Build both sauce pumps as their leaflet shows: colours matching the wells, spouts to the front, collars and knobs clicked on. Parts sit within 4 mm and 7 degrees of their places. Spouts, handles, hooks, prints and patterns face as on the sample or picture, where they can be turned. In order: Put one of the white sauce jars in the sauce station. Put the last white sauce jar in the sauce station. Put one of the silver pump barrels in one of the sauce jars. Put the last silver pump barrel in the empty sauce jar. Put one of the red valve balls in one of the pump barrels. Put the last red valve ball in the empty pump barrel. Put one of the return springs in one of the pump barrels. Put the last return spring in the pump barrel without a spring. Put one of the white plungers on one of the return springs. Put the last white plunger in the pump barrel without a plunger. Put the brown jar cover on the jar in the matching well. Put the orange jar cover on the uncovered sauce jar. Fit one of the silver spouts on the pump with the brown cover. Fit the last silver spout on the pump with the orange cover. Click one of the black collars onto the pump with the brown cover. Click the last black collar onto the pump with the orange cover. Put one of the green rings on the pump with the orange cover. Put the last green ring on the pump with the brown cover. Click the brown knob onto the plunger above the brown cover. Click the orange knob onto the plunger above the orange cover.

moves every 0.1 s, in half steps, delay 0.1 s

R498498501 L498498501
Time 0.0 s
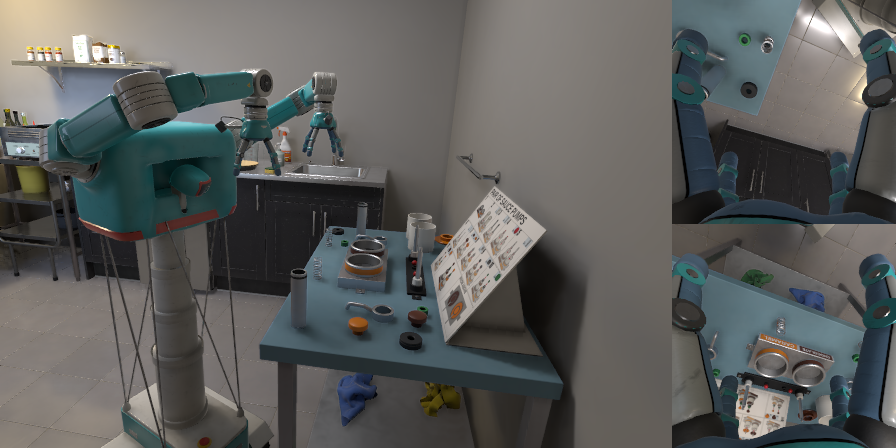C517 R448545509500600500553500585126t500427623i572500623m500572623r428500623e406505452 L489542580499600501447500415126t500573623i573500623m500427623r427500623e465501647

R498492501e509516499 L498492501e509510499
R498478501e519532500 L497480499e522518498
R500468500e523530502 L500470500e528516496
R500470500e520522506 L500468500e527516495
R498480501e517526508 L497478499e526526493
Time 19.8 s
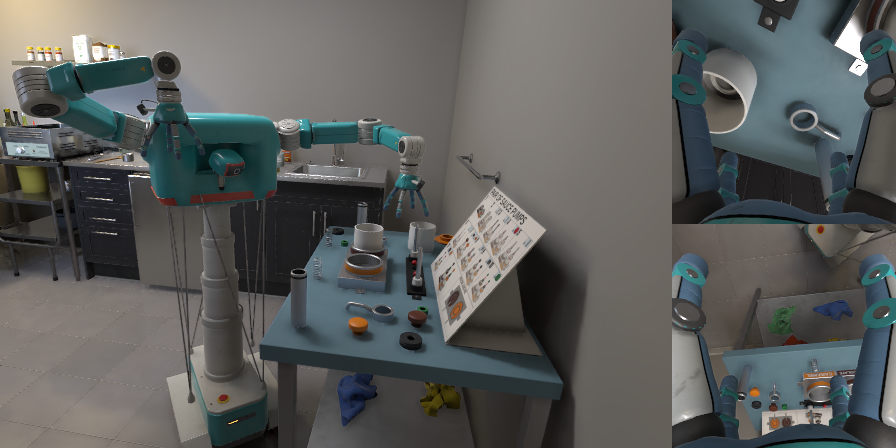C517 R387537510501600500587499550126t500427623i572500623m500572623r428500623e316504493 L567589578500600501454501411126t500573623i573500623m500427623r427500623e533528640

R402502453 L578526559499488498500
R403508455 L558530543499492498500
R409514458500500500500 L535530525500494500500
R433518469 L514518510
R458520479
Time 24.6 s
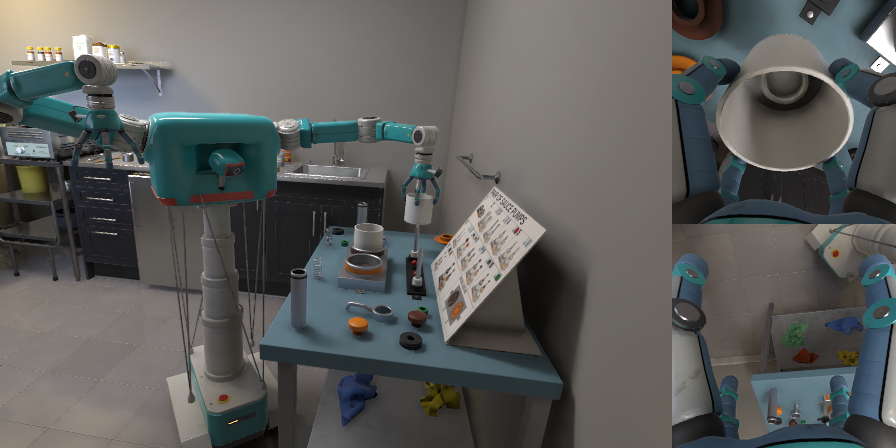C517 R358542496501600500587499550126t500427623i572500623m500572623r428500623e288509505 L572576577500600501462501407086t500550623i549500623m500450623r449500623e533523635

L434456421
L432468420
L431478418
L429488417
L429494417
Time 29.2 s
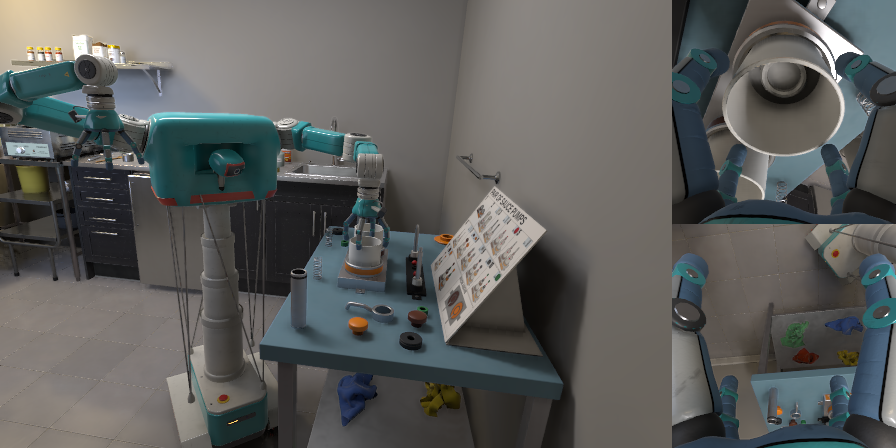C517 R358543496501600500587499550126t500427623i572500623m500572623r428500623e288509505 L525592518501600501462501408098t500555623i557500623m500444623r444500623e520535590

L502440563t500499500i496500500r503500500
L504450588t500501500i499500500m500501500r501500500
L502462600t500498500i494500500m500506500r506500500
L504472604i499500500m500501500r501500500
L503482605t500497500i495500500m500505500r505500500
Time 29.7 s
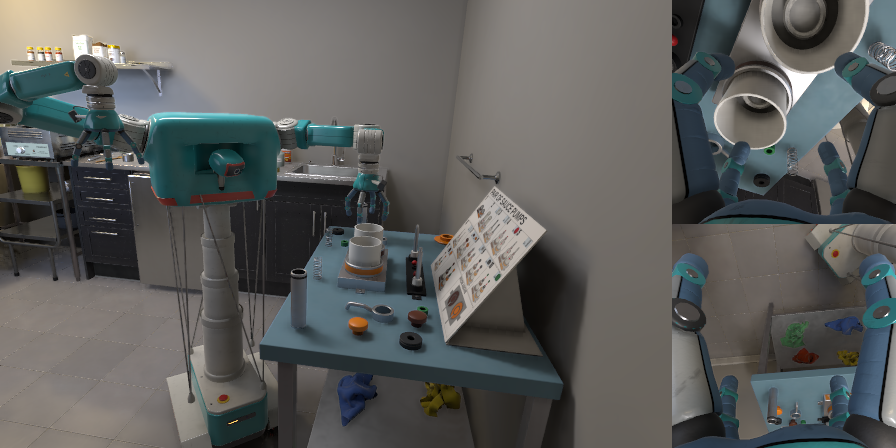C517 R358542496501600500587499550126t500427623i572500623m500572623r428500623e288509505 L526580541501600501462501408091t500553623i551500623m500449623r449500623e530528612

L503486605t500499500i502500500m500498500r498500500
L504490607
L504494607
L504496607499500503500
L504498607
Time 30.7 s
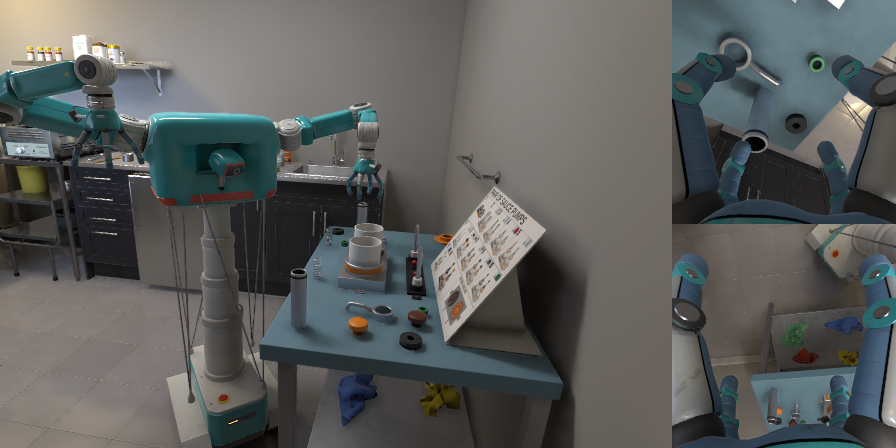C517 R358542496501600500587499550126t500427623i572500623m500572623r428500623e288509505 L528579596501600500461501408091t500552623i553500623m500448623r447500623e521508668

L504520597
L503526572e459472540
L502526544
L503514519
L500504507
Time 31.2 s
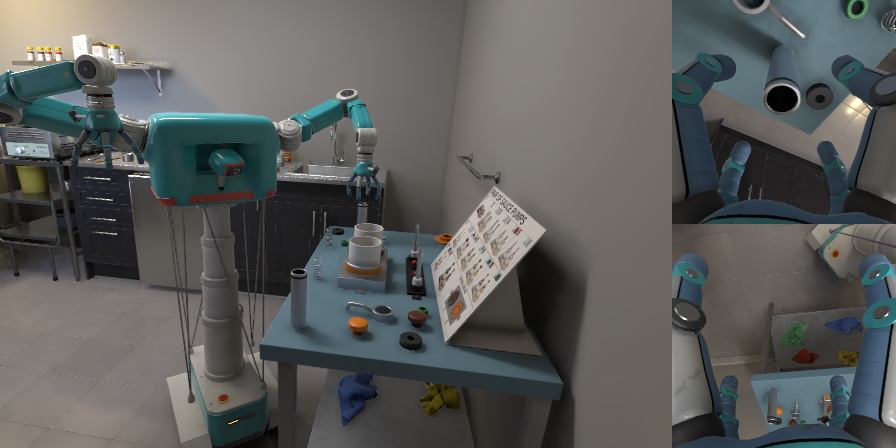C517 R358542496501600500587499550126t500427623i572500623m500572623r428500623e288509505 L529586615501600500462501408091t500552623i553500623m500448623r447500623e511501678

L498498501
hold
L500502500t500495500i496500500m500504500r504500500
L500520500t500488500i488500500m500512500r512500500
L499538498501500502500t500488500
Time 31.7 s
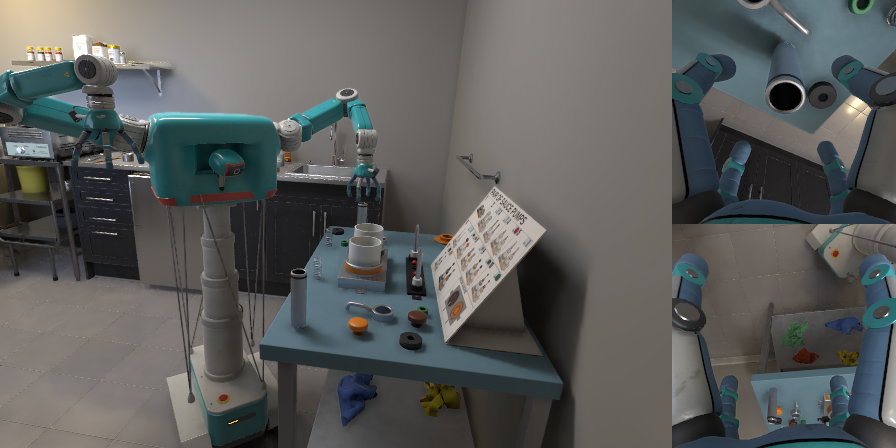C517 R358542496501600500587499550126t500427623i572500623m500572623r428500623e288509505 L529587615501600501462501408087t500550623i551500623m500449623r449500623e512501677

L499542498i488500500m500512500r512500500
L500538500t500493500i488500500m500511500r511500500
L499520503t500496500i495500500m500505500r505500500
Lt500495500i495500500m500505500r505500500
L498498501t500499500
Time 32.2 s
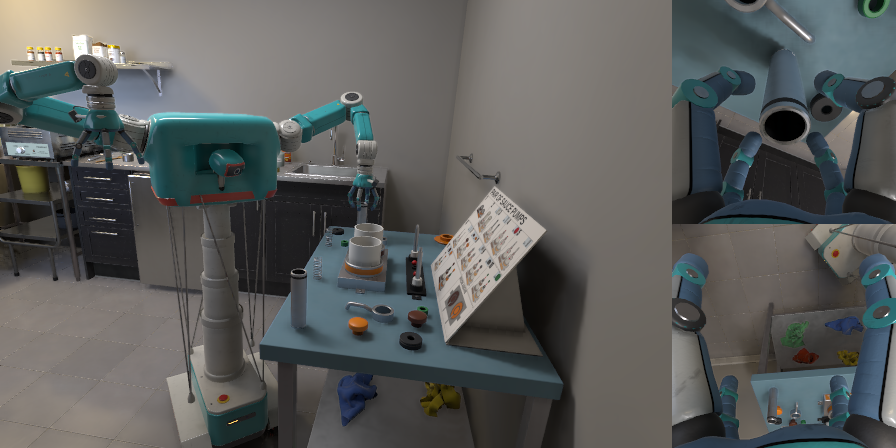C517 R358542496501600500587499550126t500427623i572500623m500572623r428500623e288509505 L529596615500600501462501408059t500537623i536500623m500464623r464500623e515504675

Lt500496499i493500498m500507498r507500498
Lt500496500i496500500m500504500r504500500
Lt500495500i495500500m500505500r505500500
Lt500496501i496500501r504500501
Lt500495500i495500500m500505500r504500500
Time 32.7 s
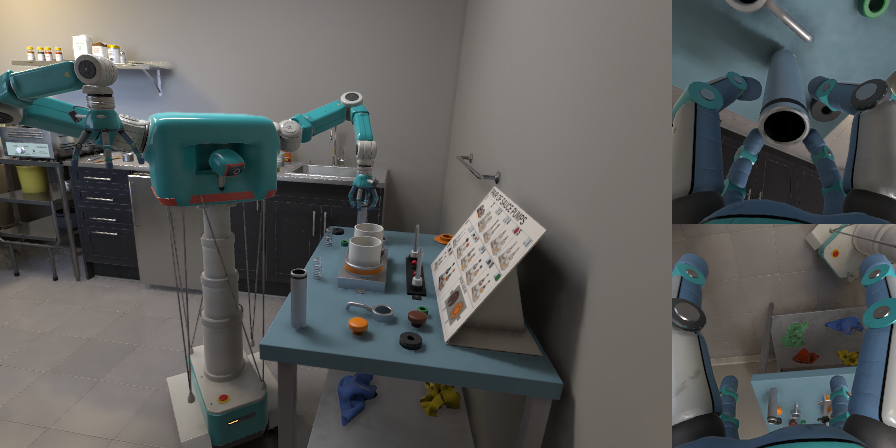C517 R358542496501600500587499550126t500427623i572500623m500572623r428500623e288509505 L528596615500600501462501408047t500531623i529500623m500471623r471500623e515504675

Lt500495500i495500500m500505500r505500500
Lt500494500i495500500m500505500r505500500
Lt500495500i495500500m500505500r505500500
Lt500495500i495500500m500505500r505500500
Lt500495500i499500500m500505500r505500500
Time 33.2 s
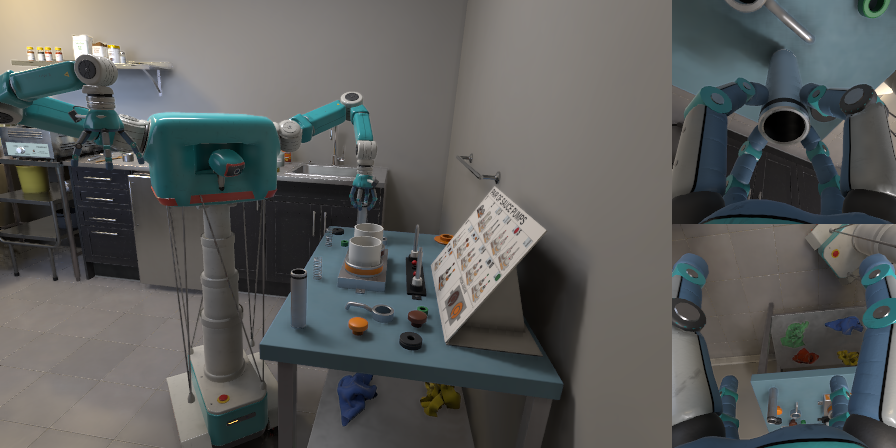C517 R358542496501600500587499550126t500427623i572500623m500572623r428500623e288509505 L529596615500600501462501408035t500524623i524500624m500476623r476500623e515504675

Lt500496498i493500497m500506497r506500497
Lt500489495i484500493m500515493r515500493
Lt500485492i477500489m500521489r521500489
L500494500t500488494i482500492m500517492r517500492
L499472498t500489495
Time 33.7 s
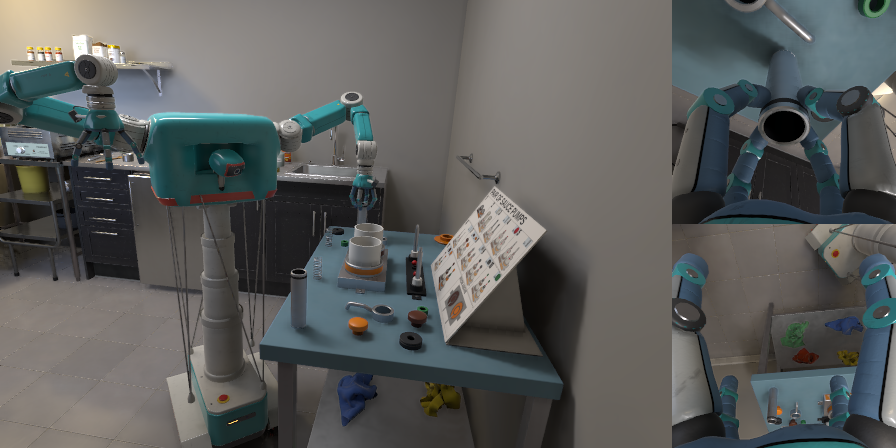C517 R358542496501600500587499550126t500427623i572500623m500572623r428500623e288509505 L529596615500600501462501408031t500522623i522500623m500478623r478500623e515504675

L501446490
L499426468t500488495m500517492r517500492
L499414446t500487494i481500491m500519491r519500491
L501418426t500486493i479500489m500521490r521500490
L501430416t500484492i476500487m500523488r523500488
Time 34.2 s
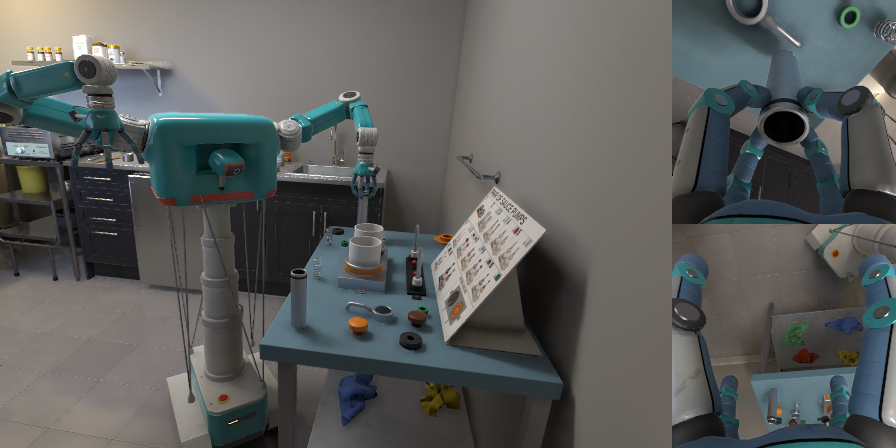C517 R358542496501600500587499550126t500427623i572500623m500572623r428500623e288509505 L529579607500600501462501408031t500522623i522500623m500478623r478500623e517505672

L500438410
L499444406
L499450401502502499500i477500488e546536405
L499456401
L500462398
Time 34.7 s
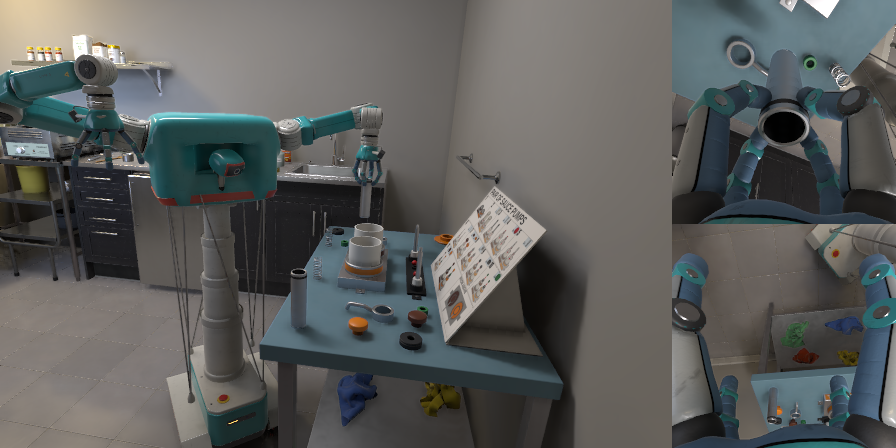C517 R358542496501600500587499550126t500427623i572500623m500572623r428500623e288508505 L529565580500600502461501408030t500522622i522500623m500478623r478500623e530515648

L500468398
L501474400499500498500
L501484405
L500500429
L499512458
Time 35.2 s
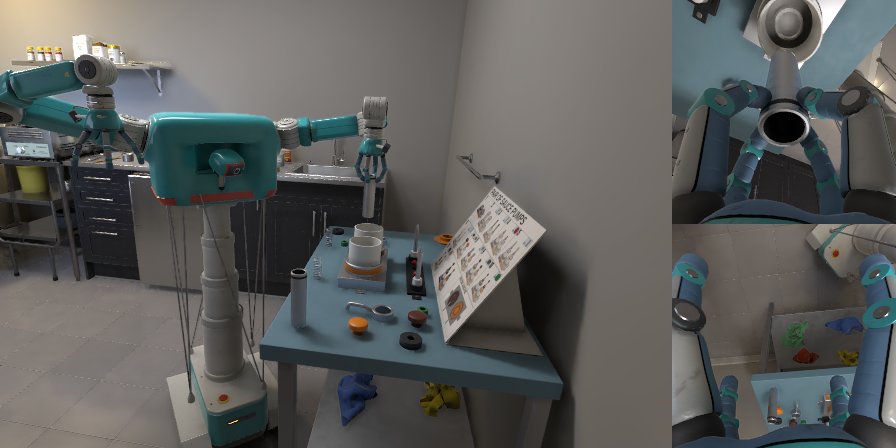C517 R358543496501600500587499550126t500427623i572500623m500572623r428500623e288509505 L530560552500600502462502408030t500522622i522500623m500478623r478500622e531520621

L499510484
hold
hold
hold
L503522505
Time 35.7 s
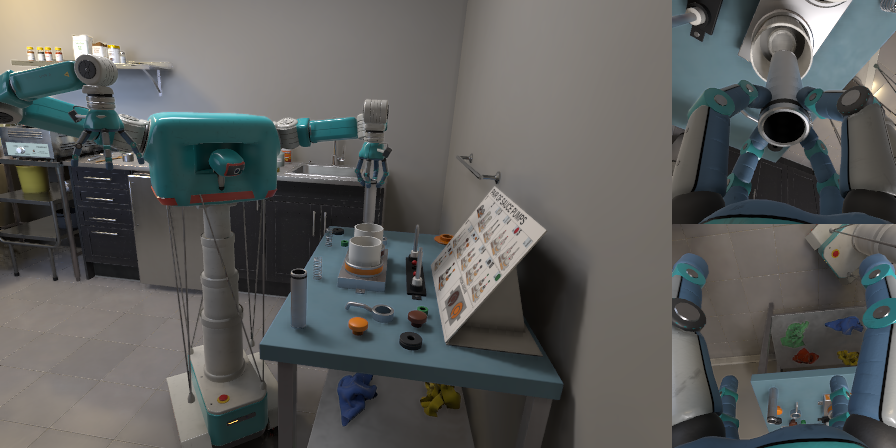C517 R358542496501600500587499550126t500427623i572500623m500572623r428500623e288509505 L530561550500600502462501408030t500522622i522500623m500478623r478500622e531521619

L504548507497500499500
L503568505
L501574502
L498564501
L498548501
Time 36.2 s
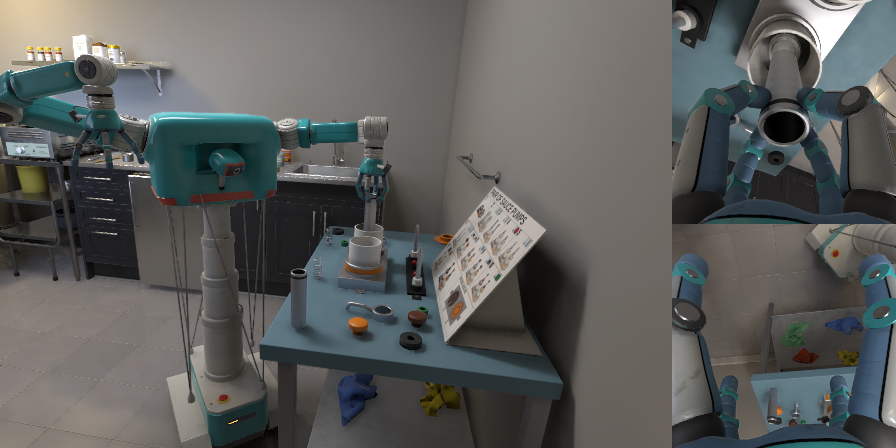C517 R358542496501600500587499550126t500427623i572500623m500572623r428500623e288509505 L530579550500600501462501408030t500522622i522500623m500478623r478500622e532528622

L499534503
L499524503
L498520501
L500520500
L499512503
